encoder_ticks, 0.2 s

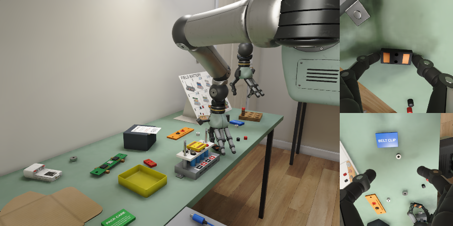R joints 119 76 -122 104 -84 5 -54, 446 -484 178, 0 -1 -100, -99 17 0, 66, tips 0 -43 141, 23 103 129, 0 41 143, -23 103 129. L joints 90 -15 -120 82 -60 5 -28, 412 -133 17, 0 0 -100, 81 -59 0, 52, tips 0 36 145, 23 -102 129, 0 -35 146, -23 -103 129. Torso joints 744. Base. Camera -1 737 428, 58 -77 -27, -80 -60 -1
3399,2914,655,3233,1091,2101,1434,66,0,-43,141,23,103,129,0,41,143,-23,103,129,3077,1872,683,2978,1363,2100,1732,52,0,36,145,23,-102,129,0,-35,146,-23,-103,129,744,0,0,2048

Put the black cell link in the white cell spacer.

3399,2914,655,3232,1091,2101,1434,66,0,-42,141,23,103,130,0,41,143,-23,103,130,3076,1872,682,2978,1364,2098,1732,35,0,33,145,23,-102,129,0,-29,146,-23,-103,129,744,0,0,2048
